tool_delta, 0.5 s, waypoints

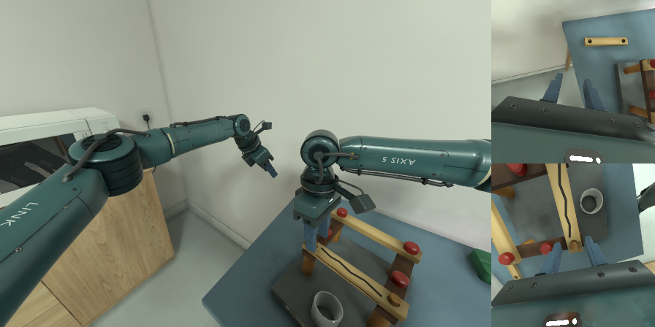R 160 327 272, 12 99 -13, -75 0 -67, 45. L 84 299 531, 52 82 24, 42 0 -91, 40. Base. Camera 476, 0 45 89, 100 0 0

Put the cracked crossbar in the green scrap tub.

R496500524500499501500 B500500500
